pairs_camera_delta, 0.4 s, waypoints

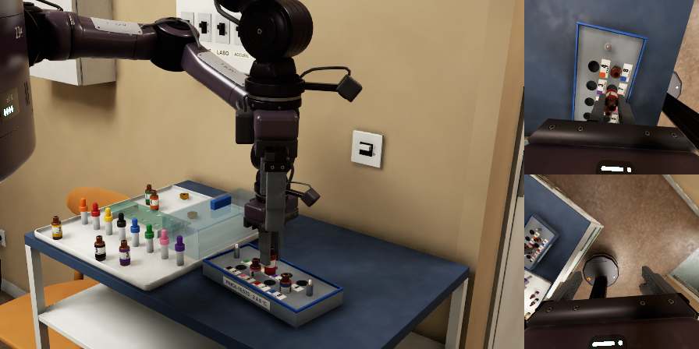R 11 34 747, -2 95 31, 5 31 -95, 110. L 17 162 1200, -2 95 31, -66 22 -72, 22. Base. Camera 620, 2 -95 -31

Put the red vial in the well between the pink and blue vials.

R: position x=+0 y=+0 z=+0 rotation rx=+0.0 ry=+0.0 rz=-0.1 | L: position x=+0 y=+15 z=+4 grip=-22 | base forward=+0 left=+0 turn_left=+0.0
